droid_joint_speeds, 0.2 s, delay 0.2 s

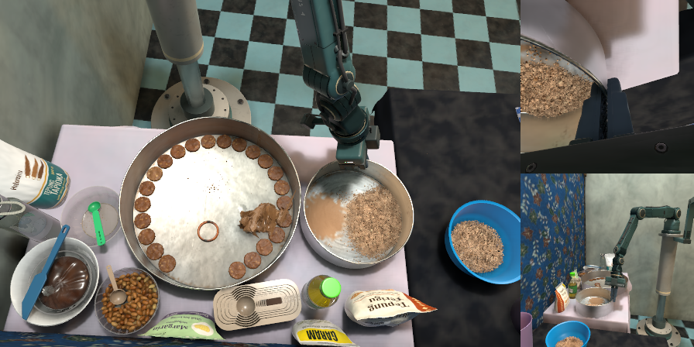R joints -42 89 68 -16 3 -36, 385 448 564, 6 42 -91, -99 16 0, 3. Camera 709 235 1262, -38 0 -93, -5 100 2

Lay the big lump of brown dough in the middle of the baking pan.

[0.19, 0.03, -0.09, -0.22, 0.30, -0.66, 1.00]
